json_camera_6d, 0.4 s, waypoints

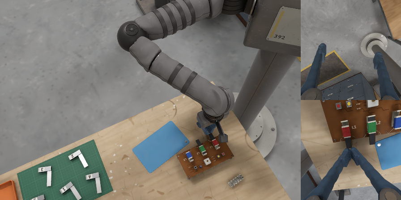R 218 112 1075, 7 44 89, -91 39 -13, 0. L 922 125 737, 7 44 89, -95 -24 19, 124. Camera 1925, -7 -44 -89
{"right": {"position": [0.218, 0.112, 1.075], "rotation": [0.408, 0.806, -0.429, -0.911, 0.393, -0.128], "gripper": 0.000}, "left": {"position": [0.922, 0.125, 0.737], "rotation": [-0.296, 0.864, -0.406, -0.953, -0.236, 0.192], "gripper": 0.124}}

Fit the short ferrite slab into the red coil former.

{"right": {"position": [0.223, 0.121, 1.071], "rotation": [0.413, 0.805, -0.427, -0.908, 0.399, -0.126], "gripper": 0.000}, "left": {"position": [0.922, 0.125, 0.737], "rotation": [-0.296, 0.864, -0.406, -0.953, -0.237, 0.192], "gripper": 0.124}}
